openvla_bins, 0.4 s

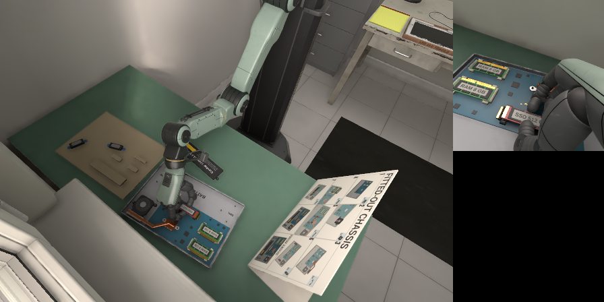R -132 198 854, 31 69 66, -54 70 -48, 7, tips 23 37 129, 24 74 131, 8 53 80, -13 50 71. Base. Camera 836, 7 -56 -82

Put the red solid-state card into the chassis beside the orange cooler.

127 128 129 128 128 128 0 128 128 128 128 128 128 128 128 128 128 128 128 128 128 128
